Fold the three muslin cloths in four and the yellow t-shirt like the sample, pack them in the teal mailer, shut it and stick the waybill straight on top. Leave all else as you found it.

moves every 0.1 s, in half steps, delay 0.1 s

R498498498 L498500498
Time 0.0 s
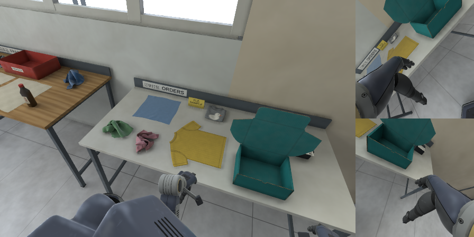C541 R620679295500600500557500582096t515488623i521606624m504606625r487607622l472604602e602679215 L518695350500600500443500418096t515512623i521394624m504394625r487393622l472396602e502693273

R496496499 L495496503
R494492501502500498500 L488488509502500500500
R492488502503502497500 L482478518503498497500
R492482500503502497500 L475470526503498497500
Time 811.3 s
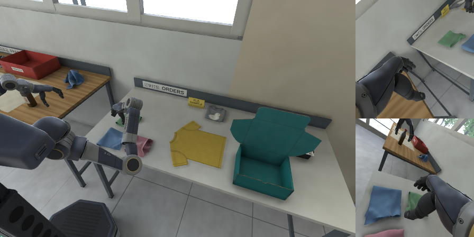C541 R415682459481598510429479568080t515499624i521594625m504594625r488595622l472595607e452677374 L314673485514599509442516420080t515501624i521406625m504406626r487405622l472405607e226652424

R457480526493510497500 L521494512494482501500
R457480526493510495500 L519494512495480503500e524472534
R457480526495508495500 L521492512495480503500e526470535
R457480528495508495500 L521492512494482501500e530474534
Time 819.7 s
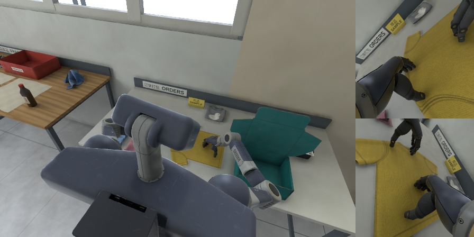C541 R559725433500600500442500582080t515499624i521594625m504594625r488595622l472595607e596678338 L509724450500600500466500406080t515501624i521406625m504406625r487405622l472404607e421663414

Lm500499500
hold
hold
R497502495500502500500 L500504498498502500500i501499500
R496502491500506500500 L500504500498504500500
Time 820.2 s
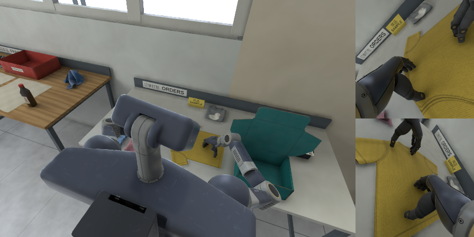C541 R559725433500600500443500582081t515499624i521594625m504594625r488595622l472595607e596678338 L509725450500600501466501406080t515501624i521406625m504406625r487405622l472404607e422663414

R493502485498508500500 L498504500498508500500
R492502481498512500500 L498504502498512500500
R491502477498514500500 L500504502498516500500m500498500
R489502476498516500500 L501504504498518500500
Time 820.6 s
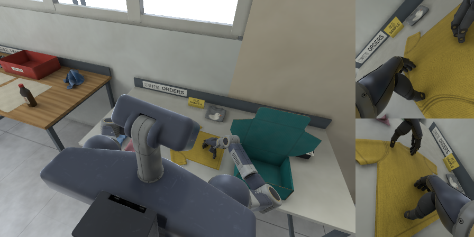C541 R557725429500600501450499587081t515499624i521594625m504595625r488595622l472595607e596681334 L509725451500600501458501409080t515501624i521406625m504406625r487405622l472404607e420662414

R486504474498518498500e502506481 L499504504498518500500m500498501
R484502475500518498500t500501501 L499504504498516500500
R485502477498518500500 L501504504498516500500
R485502477498518500500 L501504504498518500500
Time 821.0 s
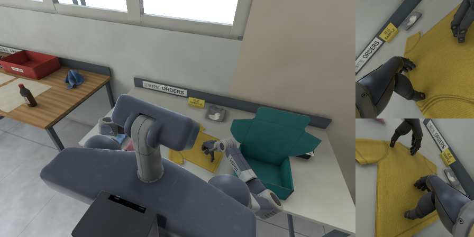C541 R554725425500600501460499592080t515499625i521594625m504595625r488595622l472595607e597682331 L510725452500600501448501415080t515501624i521406625m504406625r487405622l472404607e419661413

R485504477498516500500 L501504504498518500500
R483504477498516500500t501501500i500498500m500499500r500494500l500496502 L501504504498518500500m501499501
R483504477498518500500t501506500i500496500m500497500 L501504504498518500500i499500500e499486504
R481502480500518500500t501507500 L501504504498518500500
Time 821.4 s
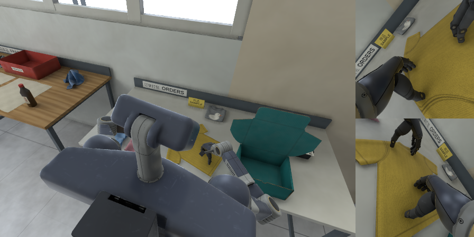C541 R551725421500600500472500596079t514500625i521594625m504595625r488592622l472593608e595686327 L510725453500600501437501422080t515501624i521405625m504406625r487405622l472404607e418659413

R481502480498518500500t501507500i500496500m500497500r500498500l500498501e490512494 L501504504498518500500
R479504480498518500500t501503500i500497500m500497500r500497500l500497501 L503504503498516500500m500499500
R479504480500518500500i500497500m500496500r500496500l500496501 L503504503498516502500
R479504480500518500500r500496500l500496500 L503504503498518502500
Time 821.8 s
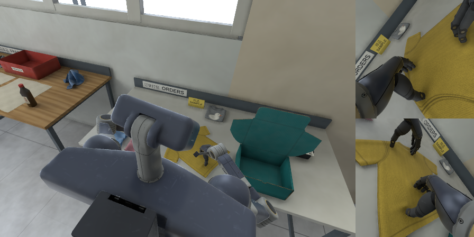C541 R547725416500600500487500599069t514507625i521590625m504591625r488587622l472589609e591690325 L511725455500600501427501432080t515501624i521406625m504406625r487405622l472404607e417657414

R480504482500518500500t501499500m500497500r500497500l500497500 L503504503498518500500
R478504482500516500500r500498500 L503504503498518500500
R478504482498516500500r500498500l500499500 L503504503498518500500i501500499m500498500
R476502485498518500500t502499500 L503504503498518500500e509496504
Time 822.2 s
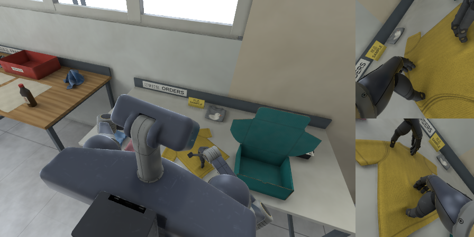C541 R542725413500600500499500600069t514506625i521589625m504590625r488584622l472586609e587694325 L512725456501600501418501443080t515501624i521406625m504406625r487405622l472404607e418656414

R479502486500518500500 L502504502498516502500i501500500
R483502487500514500500t501499500 L502502502500514502500
R488502490500510500500 L502502500500510500500i500500501
R490502492500508500500 L502504500498506500500m500499501
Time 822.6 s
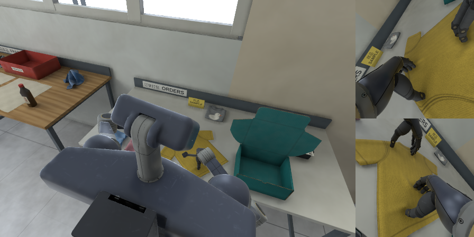C541 R539725411500600500510500599069t514505625i521589625m504589625r488583622l472585609e584697326 L512725457501600501413501451080t515501624i522406625m504405625r487405622l472404607e419656415

Lt499499500
Li499500500
hold
hold
R495502497500502500500 L500504498498504502500t500500501
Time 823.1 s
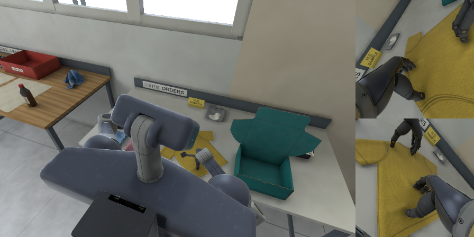C541 R538725411500600500512500599069t514505625i521589625m504589625r488583622l472585609e583697326 L512725457501600500412501452080t515500624i521406626m504406625r487405622l472404607e419656415

R490502494500506500500e497500507 L500504498498508502500
R486502493500510500500 L502504498498510502500
R484502491500512500500 L504504499500512500500m500499500r500503500l500501500
R479502490500514500500 L504504501500514500500t500495500i500502500m500501500r500506500l500505502
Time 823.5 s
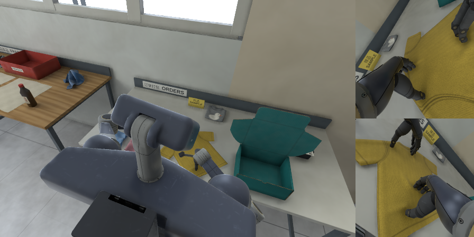C541 R535725410500600500518500598070t514505625i521589625m504589625r488583622l472585609e581698327 L513725457501600501409501458080t515501625i521406626m504405625r487405622l472404607e419657415

R475502489500518500500 L504504501498516502500t500492501i500504501m500502500r500505500
R473504490498518500500 L504504501498518502500m500502500
R476502491498518500500 L504504501498518500500t500494500i500503500m500502500r500502500
R476502491500518500500 L504504501500518500500t500498500
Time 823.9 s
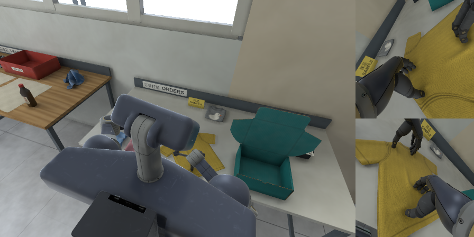C541 R530725408500600500530500595070t514505625i521589625m504589625r488583622l472585609e576700331 L514725458500600500405500470071t515495626i521409626m504408625r488410622l472409609e422660415

R474504491500518500500 L506504501500518500500t500498499e517506502
R474502493500518500500 L506504499500518500500i500501500m500501501r500502500l500502501
R474502493500518500500 L504504501500518500500t499500499m500501500r500502500
R474504495500518502500 L504504499500518500500t499500500i500501500m500501500r500503500l500504500
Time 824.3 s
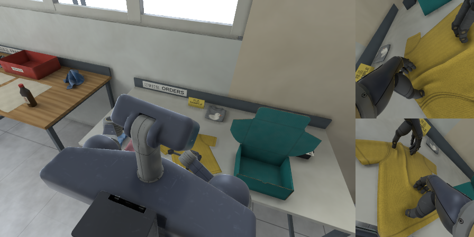C541 R526725407501600500541500591070t514505625i521589625m504589625r488583622l472585609e572701335 L515725458500600500402500481069t516494625i521410626m504410625r488412622l472410609e424660415

R474504495500518502500 L506504499500518500500i500501500m500501500r500503500l500504500
R472502496500518500500 L506504499500518502500r500503500l500503500
R473502498500518500500 L506504499498518502500l500500499
R473504498500518500500 L506504501498520500500l499497498
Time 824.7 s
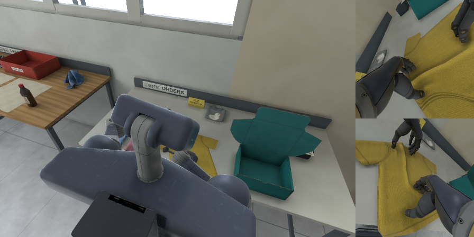C541 R520725407500600500553500585070t514505625i521588625m504589625r488583622l472585609e567701340 L516725459500600501400500494068t515495625i521411626m504412625r488416622l473418611e428662415

R475504499500518500500 L506504499500520500500t500500499l499497498
R473502500498518500500 L506504499500518500500l499496498
R473502500498518500500 L506504499500518500500l499496498
R474504502500518500500 L508504498500518502500t500499500i500501499m500501500r500502500l499498498
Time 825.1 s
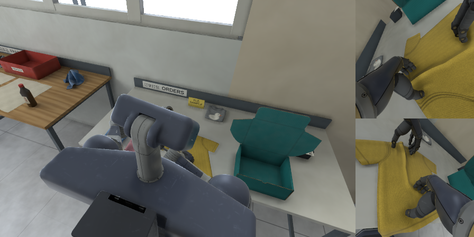C541 R514725407500600500565500576070t514504625i521588625m504589625r488583622l472585609e559700347 L518725459501600500400501509068t515495624i521412626m504412625r488416622l473418611e433663416

R474504504500518500500 L507504496500518502500i500501500
R474504504500518500500 L507504496500518502500t500498501i500501500r500502500
R476502503500516500500 L505504497500518500500i500501500m500501500r500502500l500500499
R476502503500514502500 L505504497500516500500t500498500
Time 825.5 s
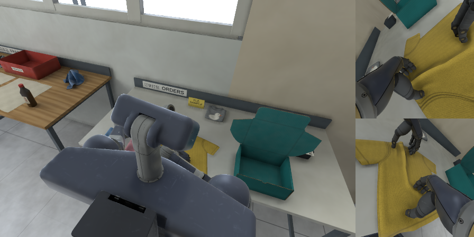C541 R509725408501600500573500568070t514504625i521588625m504589625r488583622l472585609e554699352 L519725459501600500402500520066t515495624i521413625m504414625r488418622l472416609e438663416

R480504504500514502500 L505504497500514502500m500500501
R484502503500512500500e475500508 L503504497498512500500
R490502502500508500500e472510494 L503504497498508500500
R494504499e483510489 Lt499498500i500501500m500500501r500501500l500501500
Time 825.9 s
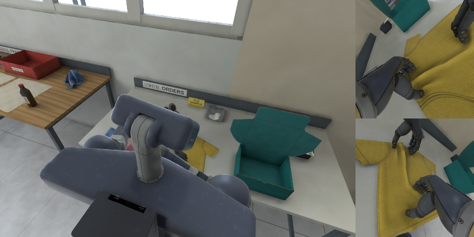C541 R505725409500600500579500561070t514504625i521588625m504589625r488583622l472585609e548698355 L520725459501600500404501529064t516494624i521414625m504415625r488419622l473417609e443662416

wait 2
Lt500498500i500501500r500501500l500501500
L499504496
Li500501500m501500500
hold
R500502498t501498500i500502500m500501501r500503500l500503500e492506493 L499502496t500501500i500498500m500497500r500496500l500497500
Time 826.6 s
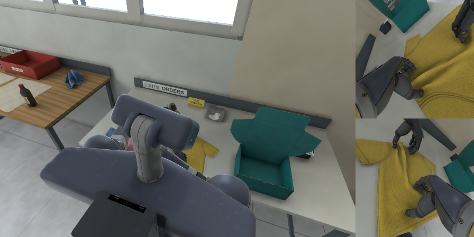C541 R505725409500600500579500561070t514504625i521588625m504589625r488583622l472585609e546699354 L520725459501600500405501530062t515492624i521415625m504416625r488421622l473419609e443662416

Rt501495500i500505500m500504501r500509500l500508498e487510488 L499500496500502502500t500506501i500493501m500492501r500489500l500491499
R498502498500502500500t501494500i500507500m500506501r500512500l500510497 Lt500509500i500490500m500488500r500484500l500488498
Rt501494500i500506500m500507500r500510500l501506498e486506491 L502502498500502500500t500509500i500491500m500489500r500487500l500488497
R498502500500504500500t501496500i500504500m501506500 L502502498500504500500t500507500i500493500m500491500
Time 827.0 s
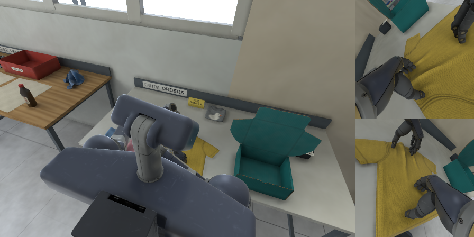C541 R504725409501600500580499560080t515499625i521595625m504594625r488594622l472594607e543700352 L520725460500600500405500531078t515500625i521406625m504407625r488406622l472407607e444662416

R498502498t501497500e486506491 Lt500504500i500496500
R498502498500502502500m501503500l500501500e485508489
R496502499500502502500e486506491 L501500496500504500500i500498500m500499500r500502500l500501501
R496502501500504500500t500502500i500498500m500499500r500495500l499498501e487504495 Lt500492501i500503501m500503500r500504500l500503502
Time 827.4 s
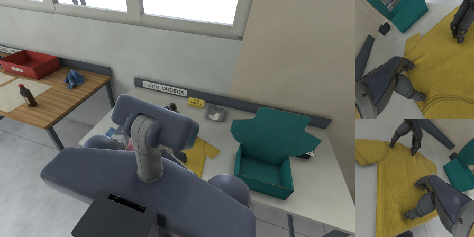C541 R504725410500600500581500558085t515497625i521597625m504597625r488596622l473596607e540701350 L520725459500600500406501533085t515503625i521402626m504403625r488404622l472403606e444662416

Rt500508501i500496501m500497501e487502497 L503502497t500485501i500508501m500505500
R498502498500502502500t500513501i500493501m500495500l500497501 L502500498500502502500t501480501i500511501m500506500
R498502498500502502500t501512501m500495500r500498500 L502502498500504502500t501485500m500505500r500502500l500501500
R498502500t501507500e491502496 Lt500493500m500504500r500504500l500502501
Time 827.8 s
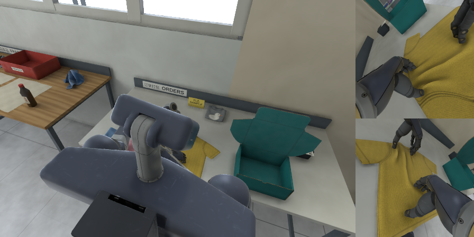C541 R503725410500600500582500557072t515506626i521591626m504593625r488591622l472592608e539702350 L520724459500600500406500535062t516487626i521410627m504409625r488408622l473409608e446661416

R500502500500502500500t501502500r500497500l500498501 Lt500500499i500503499m500503500r500506500l500503501
Rt500498499m500499500r500497500l500497501 Lt500502499m500504500r500507500l499504500
Ri500499499m500499500r500496500l500496501 Lt500504499
Rt500497499i500500499 Lt500502499i500503499m500505500r500506500l500505500
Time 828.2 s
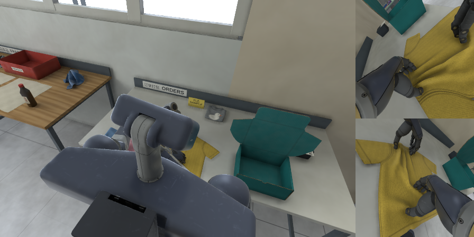C541 R503725410500600500583500556069t515507625i521590626m504592625r488588622l473590609e537702349 L521725459500600500406500535059t516487625i521413626m504413625r488414622l473413609e446661416

R500502498i500499499m500498500r500497500l500498500 Li500503500r500505500l500504500
Rt500499500i500498500m500497500r500497500l500498500 Ll500504500
Rl500498500 Li500502500m500503500r500504500l500504500
Rr500498500l500498500
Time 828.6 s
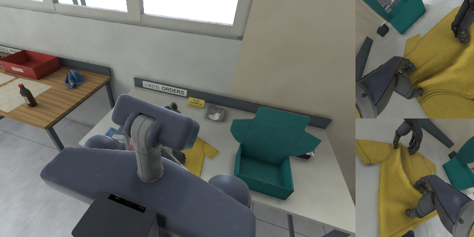C541 R503725410500600500583500556070t515505624i521589625m504590625r488585622l473586609e537702349 L521725459500600500406500535058t516488624i521415625m504416625r488420622l472418609e446661416

hold
hold
R500502498 Li500501500r500501500l500501500
R500504498 L497504497
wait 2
Lm500501500
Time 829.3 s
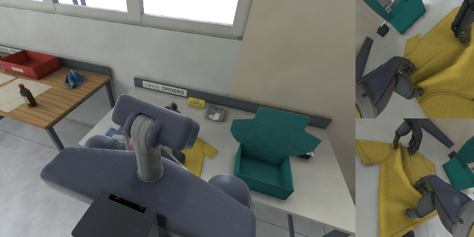C541 R503725410500600500583500556069t514505625i521589625m504589625r488583622l473585609e537702349 L521725459500600500406500535056t515488624i521416625m504418624r488423622l473421609e446661416

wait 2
Rt501498500i500501500r500501500l500502500 Lt500502501i500500501m500499501r500498500l500498500
R499504496t500495500i500505500m500504500r500507500l500505499 Lt500510502i500492502m500490502r500488501l499489499
R499504494t500491500i500509500m500508501r500513500l500512497 L497504495t500519500i500483500m500481501r500480501l500482497
R498504492t500490500i500509500m500510501r500513500e494506491 L498504492t500520499i500481499m500479500r500480500l500481495
R498504492t501492500i500507500m500509501r500510500e492506490 L498506490t500516497i500485497m500481499r500485498e494498501
R500504492t501494499i500505499m500507500l500504498e494506489 L498504490t500511497i500491498m500487499r500490498l500493496
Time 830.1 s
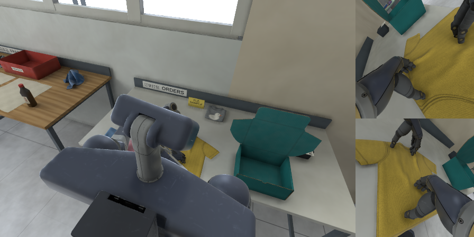C541 R502725409500600501583499556086t515497625i521598626m504596625r488596622l472597606e536703348 L520725459500600500406500535092t515507624i521399625m504401625r488403623l472402606e445661417

R501504494i500502500m499505500e494504491 L498504492i500495498m500491499r500494499
R501504494i500499500m499504500e494504491 L500502492t500501499i500501500m500495499
R500504492m499503500e494504491 L500502492t500497501m500499500r500502500l500499500
R500502492e494504491 L498502492t500486504i500506502m500508501r500507500l500502501
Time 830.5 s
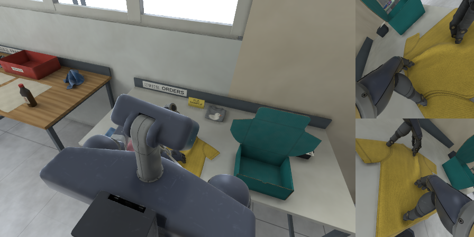C541 R502725409501600501583499556093t515493624i521601625m504601625r488600622l473598606e535703347 L520725458500600500406500535096t515514622i521395624m504391624r488395621l473400605e443661417

R501502494m499500500e494504493 Lt500482504i500508502m500510501r500507500
R499502494t499500500 L499502494t500488503i500505501
Rm500499500 Lt500496501i500502500m500504501
Rt499501500m500498500 Lm500502501r500502500l500502501
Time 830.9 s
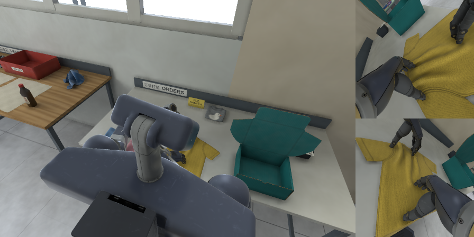C541 R502725407501600500583499556094t515492624i521600625m504602625r488600622l473598606e534704345 L520725457500600500406500535085t514501626i521403626m504399625r488402621l473402605e442661417

Lt501502500r500502500
Rm500498500 Lt501502499i500499500
Rt500501501m500498501 Lt501503499i500498500m500500499
Ri500499500m500497501
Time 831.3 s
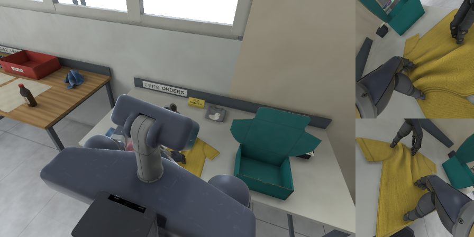C541 R502725407501600500583499556093t515493624i521600625m504601625r488600622l473598606e534704345 L520725457500600500406500535086t515502626i521402626m504400626r488404621l473404606e442661417

Rt500502501 Lr500501500
Rt500501500 Lt500501500m500500501
R500500498t500504501i500498501r500495500l500497501 Lt500498500i500502500m500501501
R500488498498496500500t500508502i500495501m500497500e488504490 L498500498t500493501i500504500m500503501
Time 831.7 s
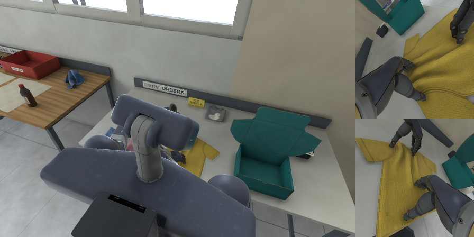C541 R502725407501600500583499556090t515494625i521599625m504600625r488599622l473597606e534704345 L520725457500600500406500535089t515505625i521400626m504399625r488405621l473404606e442661417

R502474498500492500500t500510502i500494501r500495500e478506484 L498496498i500504500
R500460498500486502500t500507501e476504485 L499490496t500493501i500503500r500501500l500501500
R502456498502482502500i500499500l499503499e481504486 L499482496i500503500m500502500r500502500l500502501
R502466498506476499500t500494498i500500499m500495500r500496500l499494501e497506484 L500478498t500497500m500502500
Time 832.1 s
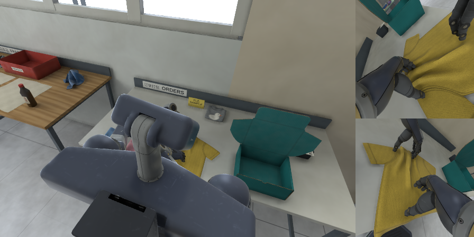C541 R502719408500600500578500563077t515503627i521593626m504597625r488594622l473592608e530705343 L520724457500600500406500535079t515498626i520405626m504402626r488405621l473405607e442661417

R501478496508472498500t500501498i500493499m500488500r500489500l499494501 L502476498t500498500m500502500
R503482495508470500500t500503498i500492499m500488500r500489500l500495501 L502476498t500507498i501497499m500501500r500502500l500499500
R505482495511470502500t500507499i500490500m500489500r500496500l500497500 L502478498t500500499i501506500m500508500r500510500l500506502
R505484495511470502500t500508500i500495500m500495500r500497500 L502478498500498500500t500495499i500509500m500512500r500513500l500511502
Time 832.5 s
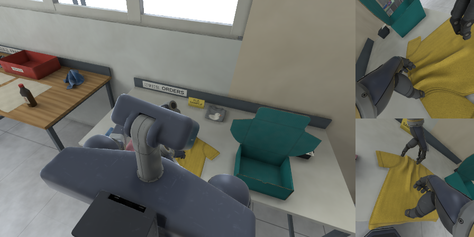C541 R502713407499600507560495579065t515506625i521585625m504585625r488584622l473587609e533708337 L520718457500600500406500535078t515499625i521406626m504405625r488409621l473407608e441658418

R503490495506482501500t500504500i500497500m500497500 L499484496t500490500i500511500m500512500l500511501
R502496498502494500500t500504500i500499500 Lt500491500i500509500m500510500l500503500
Rt500500499i500499500m500499500 L500498498t500498500i500503500m500505500l500502499
Rt500505500i500496500m500498500 Lt500498500i500504500m500504500
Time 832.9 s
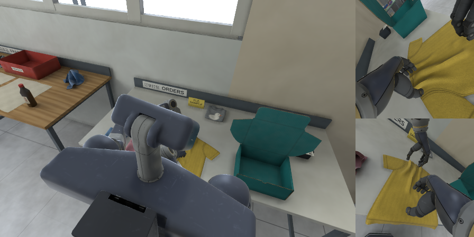C541 R502712407498600509553493584057t515511624i521582626m504582625r488582622l473584609e535709335 L519716457500600500406500534055t515489625i521418626m504419626r488419621l473416609e440658418

Rt500501500i500499500m500499500 Lt500498500l500502500
Ri500501500m500501500 B499501496
Ri500502500m500501500 Lt500501500 B495503484
Lt500496499i500503499m500501499 B490507468
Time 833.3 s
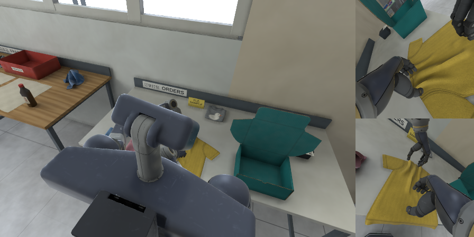C541 R504712407499600509555493583055t515512624i521582626m504582625r488582622l473584609e534709333 L522717456500600500407500536052t515488625i521420626m504421626r488420621l473418609e441658418

Lt500498500i500500499m500500499 B486510453
Lt500496500i500502500m500501500 B483513442
L497498497t500499500i500498500m500499500 B481515435
Lt500501500 B480515433
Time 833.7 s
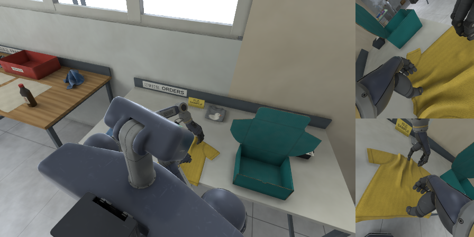C541 R511712398500600509566493574055t515512624i521582626m504582625r488582622l473584609e532709324 L536716444500600500413500549048t515485625i521422625m504421625r488420621l473418609e449658419

Lt500501500i500499500 B481514435
B483513443
B487510454
B491507469
